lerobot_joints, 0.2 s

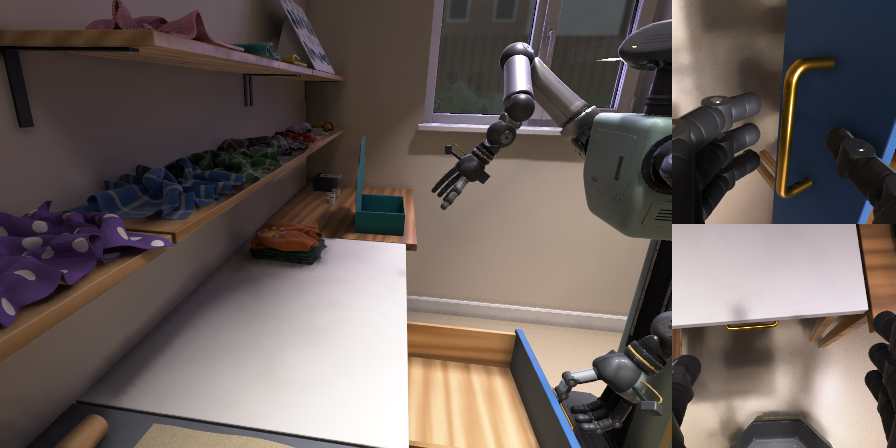R joints 136 20 -120 131 -63 -8 -75, 513 -84 972, 57 1 -82, 1 -100 0, 119, tips 0 -69 145, 23 67 147, 0 67 147, -23 67 147. L joints 41 99 -125 138 35 -33 -116, 269 394 686, 58 2 -82, 82 1 58, 46, tips 0 39 146, 23 -24 147, 0 -25 147, -23 -24 146. Torso joints 624. Base. Camera 632 1088 1268, 16 -93 -32, -98 -18 2
{"right_j1.pos": 136.3, "right_j2.pos": 20.2, "right_j3.pos": -119.7, "right_j4.pos": 130.7, "right_j5.pos": -62.9, "right_j6.pos": -8.3, "right_j7.pos": -74.7, "right_grip.pos": 94, "right_thumb_x.pos": 0.0, "right_thumb_y.pos": -69.3, "right_thumb_z.pos": 145.2, "right_index_x.pos": 23.0, "right_index_y.pos": 67.4, "right_index_z.pos": 147.0, "right_middle_x.pos": 0.0, "right_middle_y.pos": 67.5, "right_middle_z.pos": 147.0, "right_ring_x.pos": -23.0, "right_ring_y.pos": 67.2, "right_ring_z.pos": 147.1, "left_j1.pos": 41.1, "left_j2.pos": 99.1, "left_j3.pos": -124.7, "left_j4.pos": 137.9, "left_j5.pos": 35.2, "left_j6.pos": -33.5, "left_j7.pos": -115.9, "left_grip.pos": 36, "left_thumb_x.pos": 0.0, "left_thumb_y.pos": 38.7, "left_thumb_z.pos": 146.3, "left_index_x.pos": 23.0, "left_index_y.pos": -24.3, "left_index_z.pos": 146.7, "left_middle_x.pos": 0.0, "left_middle_y.pos": -24.6, "left_middle_z.pos": 146.9, "left_ring_x.pos": -23.0, "left_ring_y.pos": -24.0, "left_ring_z.pos": 146.2, "t1.pos": 623.8, "forward.pos": 0.0, "left.pos": 0.0, "turn_left.pos": 0.0}

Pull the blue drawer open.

{"right_j1.pos": 136.4, "right_j2.pos": 20.2, "right_j3.pos": -119.7, "right_j4.pos": 130.7, "right_j5.pos": -62.9, "right_j6.pos": -8.2, "right_j7.pos": -74.8, "right_grip.pos": 94, "right_thumb_x.pos": 0.0, "right_thumb_y.pos": -68.7, "right_thumb_z.pos": 145.3, "right_index_x.pos": 23.0, "right_index_y.pos": 66.7, "right_index_z.pos": 147.0, "right_middle_x.pos": 0.0, "right_middle_y.pos": 66.7, "right_middle_z.pos": 147.0, "right_ring_x.pos": -23.0, "right_ring_y.pos": 66.6, "right_ring_z.pos": 147.1, "left_j1.pos": 41.8, "left_j2.pos": 100.1, "left_j3.pos": -125.9, "left_j4.pos": 138.8, "left_j5.pos": 35.6, "left_j6.pos": -33.0, "left_j7.pos": -116.8, "left_grip.pos": 31, "left_thumb_x.pos": 0.0, "left_thumb_y.pos": 29.7, "left_thumb_z.pos": 145.3, "left_index_x.pos": 23.0, "left_index_y.pos": -24.2, "left_index_z.pos": 146.8, "left_middle_x.pos": 0.0, "left_middle_y.pos": -25.1, "left_middle_z.pos": 146.8, "left_ring_x.pos": -23.0, "left_ring_y.pos": -25.1, "left_ring_z.pos": 146.2, "t1.pos": 623.3, "forward.pos": -0.2, "left.pos": 0.0, "turn_left.pos": 0.0}
